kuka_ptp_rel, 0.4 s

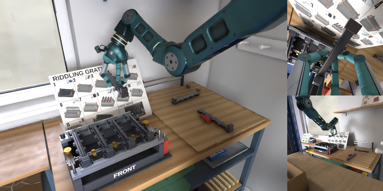R joints -26 44 72 41 -102 110, 532 302 243, 5 3 -100, 31 -95 -1, 24, tips 0 -31 153, 13 8 149, -13 8 149. Torso joints 780. Base. Camera -205 324 562, 87 -15 -46, -18 -98 -1

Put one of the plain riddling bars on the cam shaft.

PTP_REL {A1 -9.94, A2 -5.59, A3 11.23, A4 -2.88, A5 0.20, A6 10.09}
GRIP(9.9)
